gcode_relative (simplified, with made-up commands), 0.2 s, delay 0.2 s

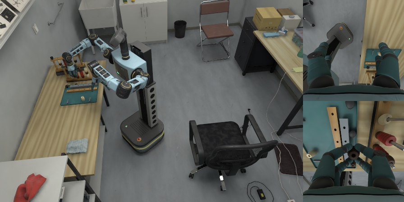R 366 -521 930, 0 1 -100, -59 -81 -1, 4, tips 19 -10 130, 19 10 130, -19 9 130, -19 -7 130. L 349 37 1126, 0 0 -100, 81 -59 0, 112, tips 19 66 131, 19 -66 131, -19 -66 131, -19 66 131. Base. Camera 784 1250 2262, -41 -54 -74, -76 65 -5

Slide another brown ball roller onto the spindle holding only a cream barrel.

T1 G91 G1 X-0.1 Y-37.9 Z19.6 A0.0 B0.0 C0.0 S0.0
